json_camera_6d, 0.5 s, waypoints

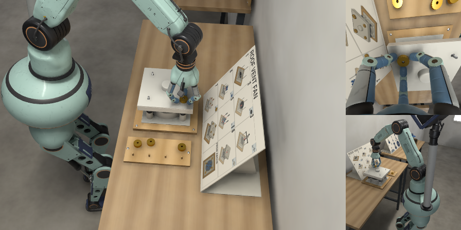R 37 -59 1273, -2 63 77, -78 -50 39, 33, tips 0 -24 147, 21 12 147, -21 12 146. Base. Camera 1071, 1 -64 -77
{"arm": {"position": [0.037, -0.059, 1.273], "rotation": [-0.631, 0.593, -0.500, -0.776, -0.496, 0.391], "gripper": 0.033, "thumb": [0.000, -0.024, 0.147], "index": [0.021, 0.012, 0.147], "middle": [-0.021, 0.012, 0.146]}, "base": [0.000, 0.000, 0.000]}

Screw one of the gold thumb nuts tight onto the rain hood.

{"arm": {"position": [0.037, -0.059, 1.273], "rotation": [-0.646, 0.584, -0.493, -0.764, -0.507, 0.400], "gripper": 0.009, "thumb": [0.000, -0.017, 0.147], "index": [0.016, 0.009, 0.147], "middle": [-0.016, 0.010, 0.146]}, "base": [0.000, 0.000, 0.000]}
